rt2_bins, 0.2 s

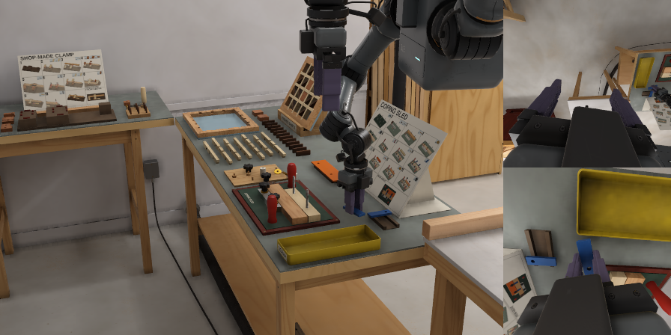R 183 -158 78, 0 0 -100, 87 50 0, 23. L 371 466 593, 0 0 -100, 0 -100 0, 94. Base. Camera 540 1539 883, -3 -93 -36, -100 4 -2

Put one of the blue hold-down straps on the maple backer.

0 130 127 129 128 128 121 255 128 128 128 128 128 128 0 128 128 128
